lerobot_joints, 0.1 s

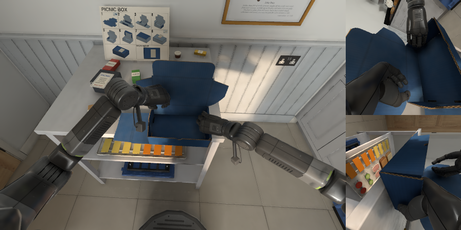R joints 32 45 -59 104 33 -26 -45, 500 -124 894, 78 -3 -62, 4 100 0, 3, tips 15 38 123, 21 56 124, 5 57 124, -12 57 122, -27 56 109. L joints 34 25 -36 108 38 -70 -29, 506 79 984, 43 10 -89, -39 91 -9, 14, tips 15 -32 124, 21 -61 126, 4 -61 125, -12 -62 121, -28 -64 109. Torso joints 388. Base. Head 3 51. Camera 68 3 1474, 63 3 -78, 5 -100 0
{"right_j1.pos": 32.1, "right_j2.pos": 45.1, "right_j3.pos": -59.4, "right_j4.pos": 104.3, "right_j5.pos": 33.1, "right_j6.pos": -25.8, "right_j7.pos": -45.3, "right_grip.pos": 4, "right_thumb_x.pos": 14.7, "right_thumb_y.pos": 37.8, "right_thumb_z.pos": 123.0, "right_index_x.pos": 21.2, "right_index_y.pos": 55.9, "right_index_z.pos": 124.5, "right_middle_x.pos": 4.8, "right_middle_y.pos": 56.7, "right_middle_z.pos": 123.7, "right_ring_x.pos": -11.9, "right_ring_y.pos": 56.6, "right_ring_z.pos": 121.5, "right_little_x.pos": -27.4, "right_little_y.pos": 56.1, "right_little_z.pos": 108.7, "left_j1.pos": 33.9, "left_j2.pos": 24.6, "left_j3.pos": -35.8, "left_j4.pos": 108.2, "left_j5.pos": 37.6, "left_j6.pos": -70.0, "left_j7.pos": -28.8, "left_grip.pos": 14, "left_thumb_x.pos": 15.2, "left_thumb_y.pos": -32.5, "left_thumb_z.pos": 124.3, "left_index_x.pos": 21.0, "left_index_y.pos": -61.4, "left_index_z.pos": 125.6, "left_middle_x.pos": 3.7, "left_middle_y.pos": -61.4, "left_middle_z.pos": 125.5, "left_ring_x.pos": -12.4, "left_ring_y.pos": -62.1, "left_ring_z.pos": 121.2, "left_little_x.pos": -27.7, "left_little_y.pos": -64.0, "left_little_z.pos": 109.4, "t1.pos": 387.8, "forward.pos": 0.0, "left.pos": 0.0, "turn_left.pos": 0.0, "pan.pos": 2.7, "tilt.pos": 51.0}

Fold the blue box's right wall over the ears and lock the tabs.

{"right_j1.pos": 33.0, "right_j2.pos": 45.4, "right_j3.pos": -59.8, "right_j4.pos": 105.0, "right_j5.pos": 34.3, "right_j6.pos": -27.0, "right_j7.pos": -45.0, "right_grip.pos": 0, "right_thumb_x.pos": 15.7, "right_thumb_y.pos": 47.8, "right_thumb_z.pos": 119.0, "right_index_x.pos": 21.2, "right_index_y.pos": 50.9, "right_index_z.pos": 122.5, "right_middle_x.pos": 4.8, "right_middle_y.pos": 54.7, "right_middle_z.pos": 122.7, "right_ring_x.pos": -12.0, "right_ring_y.pos": 55.6, "right_ring_z.pos": 121.5, "right_little_x.pos": -26.4, "right_little_y.pos": 55.1, "right_little_z.pos": 108.7, "left_j1.pos": 27.4, "left_j2.pos": 26.7, "left_j3.pos": -31.3, "left_j4.pos": 115.3, "left_j5.pos": 36.2, "left_j6.pos": -69.4, "left_j7.pos": -21.0, "left_grip.pos": 27, "left_thumb_x.pos": 15.2, "left_thumb_y.pos": -24.5, "left_thumb_z.pos": 124.3, "left_index_x.pos": 21.0, "left_index_y.pos": -69.4, "left_index_z.pos": 125.6, "left_middle_x.pos": 3.7, "left_middle_y.pos": -69.4, "left_middle_z.pos": 125.5, "left_ring_x.pos": -12.4, "left_ring_y.pos": -70.1, "left_ring_z.pos": 121.2, "left_little_x.pos": -27.8, "left_little_y.pos": -72.0, "left_little_z.pos": 109.4, "t1.pos": 387.8, "forward.pos": 0.1, "left.pos": -0.1, "turn_left.pos": 0.0, "pan.pos": 2.7, "tilt.pos": 51.0}
